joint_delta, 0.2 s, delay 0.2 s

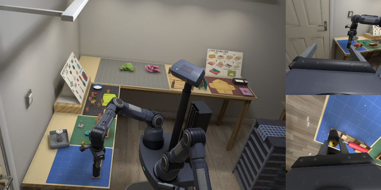R joints -16 66 54 60 -60 93 -134, 500 111 113, 0 0 -100, 29 -96 0, 37. L joints 94 4 3 106 67 109 43, 254 474 257, 88 -48 -7, -48 -88 -4, 110. Torso joints 416. Base. Camera 637 1183 1285, -27 -81 -53, -96 24 12

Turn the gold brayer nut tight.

R500500500499501501501463
